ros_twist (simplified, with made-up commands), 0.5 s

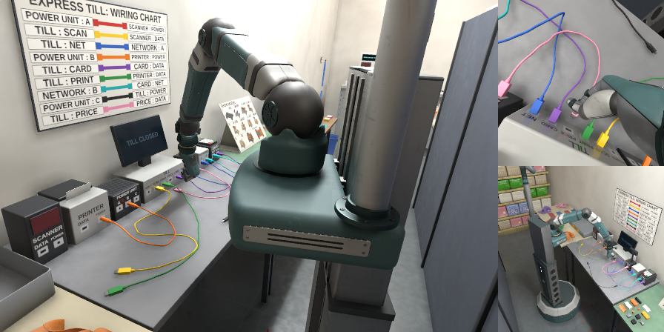R 463 -469 863, 62 -36 -70, -64 27 -72, 0, tips 39 53 118, 20 45 120, 5 37 70. Base. Camera 59 585 1343, 13 -93 -36, -99 -15 5

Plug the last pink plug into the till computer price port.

twist: {linear: {x: -0.030, y: 0.086, z: 0.002}, angular: {x: 0.21, y: 0.21, z: 0.24}}
gripper: {position: 0.000}
thumb: {thumb_x: 0.000, thumb_y: 0.000, thumb_z: 0.000}
index: {index_x: 0.000, index_y: 0.000, index_z: 0.000}
middle: {middle_x: 0.000, middle_y: 0.000, middle_z: 0.000}
cmd_vel: {linear: {x: 0.000, y: 0.000}, angular: {z: 0.000}}
